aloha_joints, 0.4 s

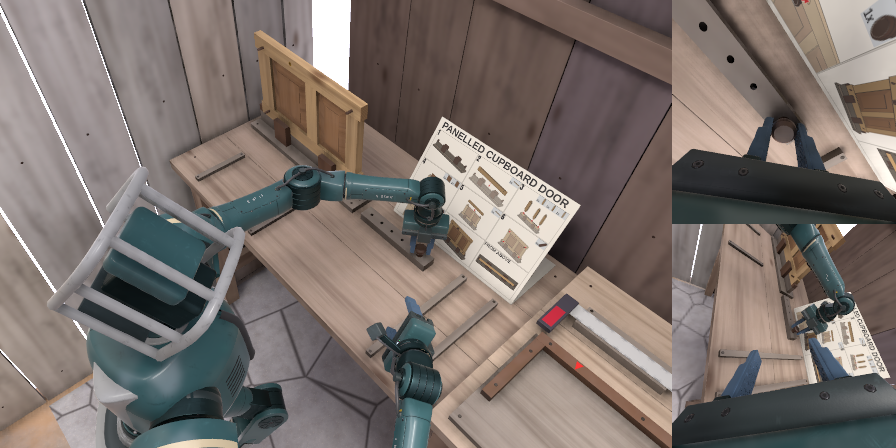R joints 82 44 -75 110 -73 40 -84, 462 10 224, 16 87 -46, 53 32 79, 67. L joints 84 30 -85 47 -95 88 85, 620 300 49, 0 1 -100, 93 -37 0, 30. Torso joints 319. Base. Camera 206 -525 1170, 15 64 -75, 98 -21 1
[1.472, 0.525, -1.486, 0.822, -1.666, 1.537, 1.484, 0.28, 1.433, 0.767, -1.315, 1.919, -1.268, 0.706, -1.472, 0.61, 0.319, 0.000, 0.000, 0.000]

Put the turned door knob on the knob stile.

[1.493, 0.528, -1.482, 0.830, -1.662, 1.561, 1.487, 0.19, 1.433, 0.767, -1.315, 1.919, -1.268, 0.706, -1.472, 0.61, 0.319, 0.000, 0.000, 0.000]
